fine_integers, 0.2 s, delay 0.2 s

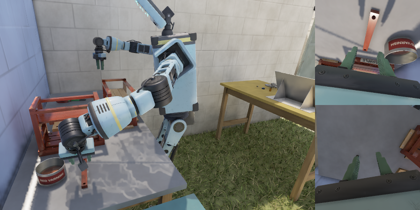R 529 -348 1100, -1 1 -100, -79 61 1, 42. L 384 599 922, 14 -48 -87, 96 30 -1, 50. Base. Camera 122 1202 1402, -5 -93 -37, -100 4 4
52939,-34755,110049,13779,-28206,-113,4179,38423,59923,92165,15957,21737,-4409,4990,0,0,0

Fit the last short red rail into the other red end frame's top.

52918,-34787,110097,13783,-28208,-111,4179,38331,59846,90749,15864,21741,-4290,4991,5,-8,1
